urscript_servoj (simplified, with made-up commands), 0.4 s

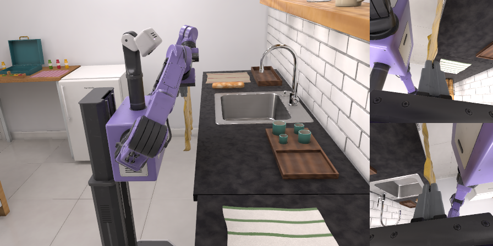R joints 146 54 95 121 -1 -85 15, 240 -32 312, 0 64 -76, -100 0 1, 2. L joints 150 85 90 118 23 -128 20, 243 243 313, -1 -65 -76, 100 -1 0, 2. Torso joints 620. Base. Camera 341 -1221 680, -8 92 -38, 100 6 -5
right: servoj([2.5534, 0.9398, 1.6534, 2.1176, -0.0195, -1.4759, 0.2692])
right: rq_move(250)
left: servoj([2.6227, 1.4835, 1.5727, 2.0533, 0.4098, -2.2382, 0.3526])
left: rq_move(250)
set_torso([0.620])
set_base([0.000, 0.000, 0.0000])

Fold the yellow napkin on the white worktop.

right: servoj([2.5286, 0.9841, 1.6346, 2.2003, -0.0759, -1.4182, 0.2438])
right: rq_move(254)
left: servoj([2.5991, 1.5535, 1.5513, 2.1293, 0.3584, -2.2063, 0.3005])
left: rq_move(255)
set_base([0.000, 0.000, 0.0004])
